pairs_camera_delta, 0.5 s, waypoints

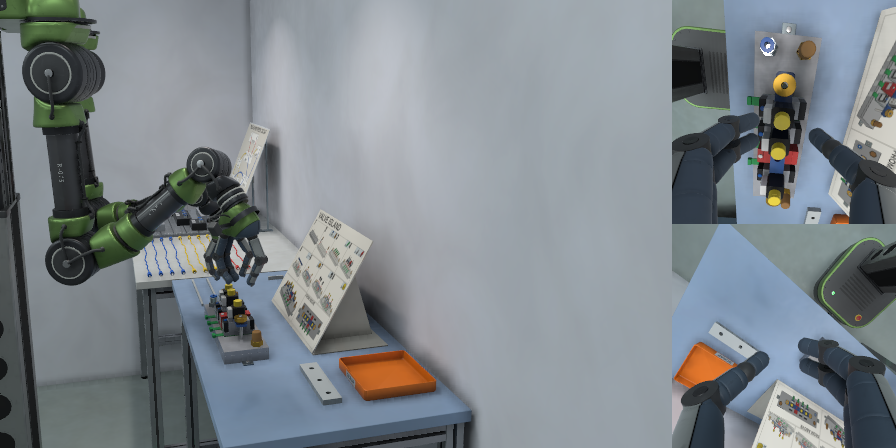R -194 108 1480, 0 98 21, -88 -10 46, 29, tips 0 -24 146, 12 22 146, -12 23 147. L -275 124 1862, 0 98 21, 95 -6 29, 49, tips 0 34 146, 12 -33 147, -12 -32 147. Base. Camera 1453, 0 -98 -21

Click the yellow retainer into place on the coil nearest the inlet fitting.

R: position x=+0 y=+0 z=+0 grip=+1 thumb thumb_x=+0 thumb_y=+0 thumb_z=+0 index index_x=+0 index_y=+0 index_z=+0 middle middle_x=+0 middle_y=+0 middle_z=+0 | L: position x=-16 y=-64 z=-14 rotation rx=+6.5 ry=+4.4 rz=-4.0 grip=+30 thumb thumb_x=+0 thumb_y=+15 thumb_z=-1 index index_x=+0 index_y=-15 index_z=+0 middle middle_x=+0 middle_y=-16 middle_z=+0 | base forward=+0 left=+0 turn_left=+0.0
